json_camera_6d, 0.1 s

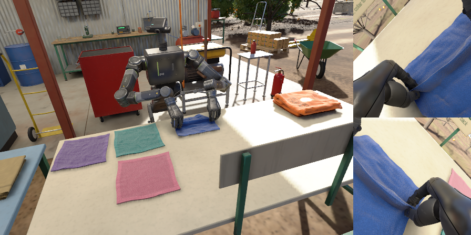R 16 52 1327, 7 88 47, 47 38 -80, 1, tips 16 36 125, 22 52 126, 9 52 126, -12 47 122, -28 49 110. L 222 11 1374, 6 88 46, -8 -46 88, 1, tips 16 -36 125, 22 -52 126, 8 -52 126, -12 -47 122, -28 -49 109. Base. Camera 1516, -6 -87 -48
{"right": {"position": [0.016, 0.052, 1.327], "rotation": [0.881, -0.276, 0.385, 0.468, 0.384, -0.796], "gripper": 0.001, "thumb": [0.016, 0.036, 0.125], "index": [0.022, 0.052, 0.126], "middle": [0.009, 0.052, 0.126], "ring": [-0.012, 0.047, 0.122], "little": [-0.028, 0.049, 0.110]}, "left": {"position": [0.222, 0.011, 1.374], "rotation": [-0.995, 0.089, -0.039, -0.076, -0.460, 0.885], "gripper": 0.001, "thumb": [0.016, -0.036, 0.125], "index": [0.022, -0.052, 0.126], "middle": [0.008, -0.052, 0.126], "ring": [-0.012, -0.047, 0.122], "little": [-0.028, -0.049, 0.109]}, "base": [0.000, 0.000, 0.000]}

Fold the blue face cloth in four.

{"right": {"position": [0.015, 0.040, 1.321], "rotation": [0.880, -0.276, 0.386, 0.469, 0.383, -0.796], "gripper": 0.000, "thumb": [0.021, 0.080, 0.099], "index": [0.019, 0.027, 0.113], "middle": [0.005, 0.039, 0.119], "ring": [-0.012, 0.047, 0.122], "little": [-0.028, 0.050, 0.110]}, "left": {"position": [0.221, 0.000, 1.369], "rotation": [-0.995, 0.089, -0.039, -0.075, -0.459, 0.885], "gripper": 0.000, "thumb": [0.022, -0.082, 0.098], "index": [0.018, -0.026, 0.113], "middle": [0.005, -0.040, 0.119], "ring": [-0.012, -0.047, 0.122], "little": [-0.028, -0.049, 0.109]}, "base": [0.000, 0.000, 0.000]}
